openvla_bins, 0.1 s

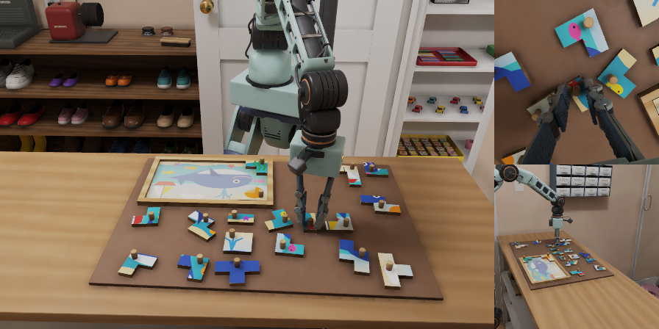R 132 107 903, 0 85 53, -95 -17 27, 24. Base. Camera 618, 0 -84 -54

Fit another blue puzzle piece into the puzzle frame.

128 128 128 128 128 128 0 128 128 128
